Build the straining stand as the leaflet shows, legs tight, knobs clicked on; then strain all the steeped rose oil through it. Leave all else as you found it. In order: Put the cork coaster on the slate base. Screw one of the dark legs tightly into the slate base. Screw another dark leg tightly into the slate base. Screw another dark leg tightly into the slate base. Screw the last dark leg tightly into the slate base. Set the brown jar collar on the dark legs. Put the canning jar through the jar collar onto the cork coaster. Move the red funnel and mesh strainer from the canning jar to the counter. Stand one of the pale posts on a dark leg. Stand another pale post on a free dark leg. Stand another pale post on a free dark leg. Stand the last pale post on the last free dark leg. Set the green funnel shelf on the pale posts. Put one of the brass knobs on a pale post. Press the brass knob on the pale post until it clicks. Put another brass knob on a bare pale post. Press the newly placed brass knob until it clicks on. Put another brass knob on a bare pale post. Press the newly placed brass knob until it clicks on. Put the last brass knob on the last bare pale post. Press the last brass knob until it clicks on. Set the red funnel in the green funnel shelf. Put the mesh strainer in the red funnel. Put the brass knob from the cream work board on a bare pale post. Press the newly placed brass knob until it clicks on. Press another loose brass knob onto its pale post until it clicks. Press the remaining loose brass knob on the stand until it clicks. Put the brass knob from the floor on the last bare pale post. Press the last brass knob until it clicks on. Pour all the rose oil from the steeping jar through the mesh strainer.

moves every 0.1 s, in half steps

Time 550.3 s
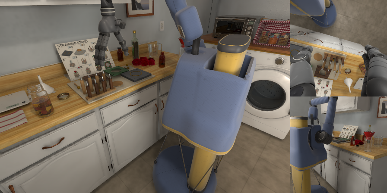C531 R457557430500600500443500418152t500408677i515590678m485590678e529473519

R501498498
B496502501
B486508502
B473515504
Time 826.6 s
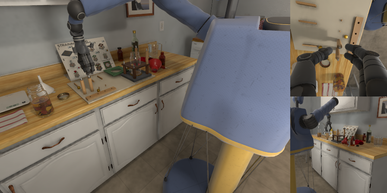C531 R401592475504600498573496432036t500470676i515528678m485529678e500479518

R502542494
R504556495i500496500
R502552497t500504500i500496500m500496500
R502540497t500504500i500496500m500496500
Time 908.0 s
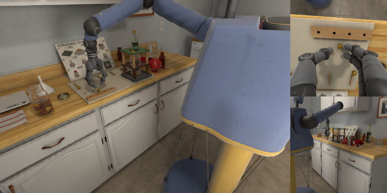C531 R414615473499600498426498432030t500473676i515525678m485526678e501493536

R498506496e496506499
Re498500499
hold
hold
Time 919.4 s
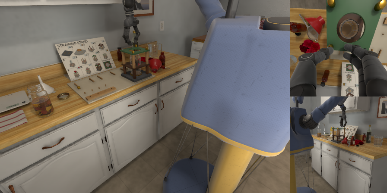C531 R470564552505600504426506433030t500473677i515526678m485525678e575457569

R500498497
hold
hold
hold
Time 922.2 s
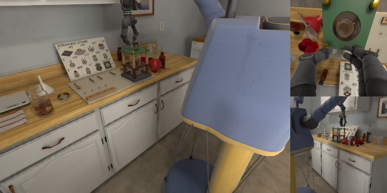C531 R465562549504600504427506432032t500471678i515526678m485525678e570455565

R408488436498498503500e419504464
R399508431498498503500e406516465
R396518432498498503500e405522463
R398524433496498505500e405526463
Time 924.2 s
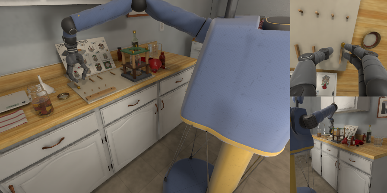C531 R378612486499600498430497429030t500473677i515526678m485525678e488498513

R482530481
R491516488
hold
hold
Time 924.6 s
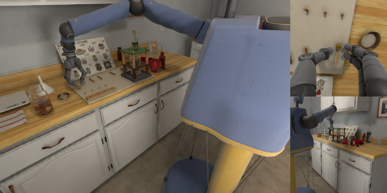C531 R375616484498600498430497428030t500473677i515526678m485525678e485502510

R503498500500500500500
hold
hold
hold
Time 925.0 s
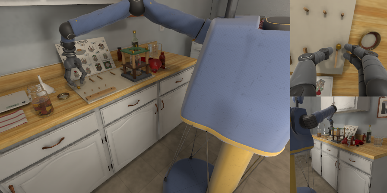C531 R375616484498600498430497428030t500473677i515526678m485525678e485502510

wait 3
R501498498
R503498500
R504498501
hold
R503498500
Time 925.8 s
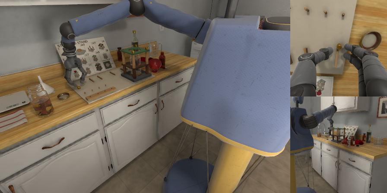C531 R376616484498600498430497428030t500473677i515526678m485525678e486502511

hold
hold
R501500498
R502504497
R504508495
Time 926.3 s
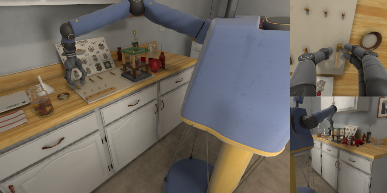C531 R376617484498600498430497428030t500473677i515526678m485525678e485503511

R504508495
R502508497
R502508497
R502510497
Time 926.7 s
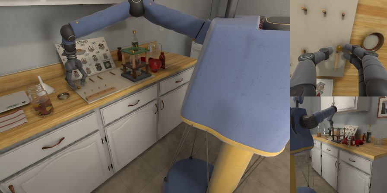C531 R376620484498600498430497428030t500473677i515526678m485525678e485504511

R501510498
R501510498
R501508498
R502508497
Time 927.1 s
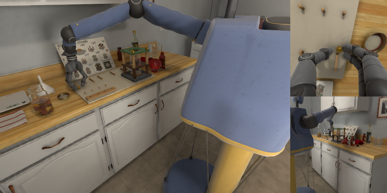C531 R376622484498600498430497428030t500473677i515526678m485525678e485506512

R503510500
R503510500
hold
R501496498
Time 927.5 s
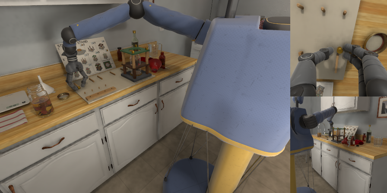C531 R376623484498600498430497429029t500474676i515526678m485525678e484506512

hold
hold
R502498497
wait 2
Rt500505500i500496500m500496500
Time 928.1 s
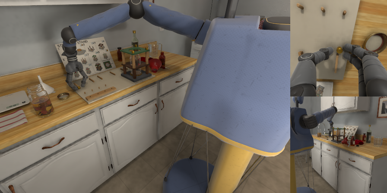C531 R376623484498600498430497428030t500473676i515526678m485525678e484506512

hold
hold
Rt500505500i500496500m500496500
Rt500505500i500496500m500496500
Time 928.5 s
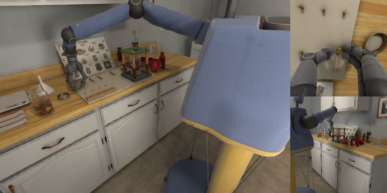C531 R376623484498600498430497428021t500478676i515522678m485521678e484506512

Ri500496500
Rt500505500i500496500m500496500
Rt500505500i500496500m500496500
Ri500496500
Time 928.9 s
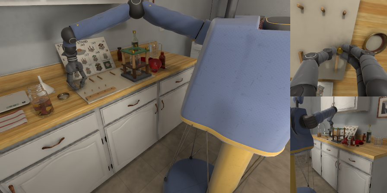C531 R376623484498600498430497428011t500483677i515517678m485517678e484506512

Rt500499500i500496500m500496500
Rt500503498i500499499m500499499
Rt500508496i500495498m500495498
Rt500514494i500493497m500492497
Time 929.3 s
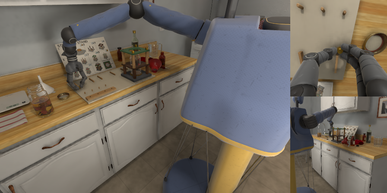C531 R376623484498600498430497428008t500485676i515515677m485516678e484506512

Rt500514495i500491497m500491497
hold
Rt500511496m500490496
Rm500489496
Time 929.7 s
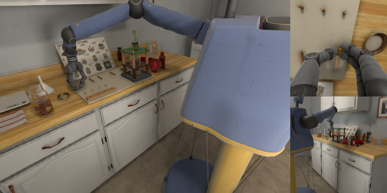C531 R376623484498600498430497428006t500487676i515515677m485516678e484506512

hold
hold
R504480501
R510460507
R526442522
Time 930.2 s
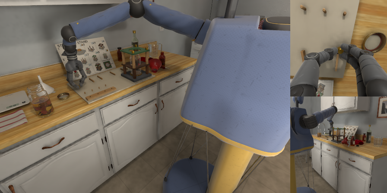C531 R377620485498600498430497429006t500487676i515515677m485516678e486504513

R544434535
R561426549
R573420555e561436569
R581420559498500499500e570434570
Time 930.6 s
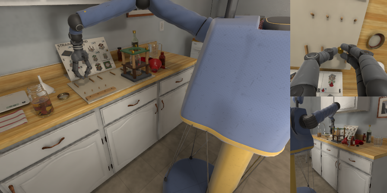C531 R388605494497600498430496428006t500487676i515515677m485516678e496491526

R582420557e572438567
R583424555e573446563
R583424555e575448559
R585426557e578452556
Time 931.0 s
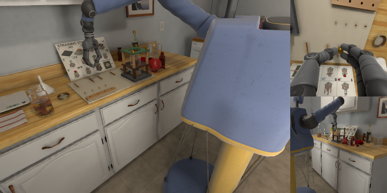C531 R405590506497600497430496429006t500487676i515515677m485516678e513478541

R585426557e581452551
R588430556498500499500e583456550
R588430556
R589434557
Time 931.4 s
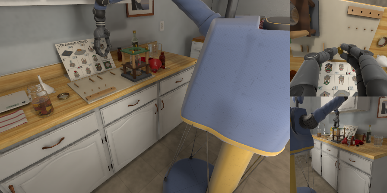C531 R423575519496600497430495429006t500487676i515515677m485516678e533468553

R588438556
R585448554e584472535
R579458552e577476531
R569472545e564486528
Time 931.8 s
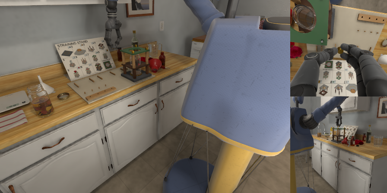C531 R440564531496600496430495428006t500487676i515515677m485516678e552461561

R558484536e551496529
R542496524e536500522
R528498516
R516500505
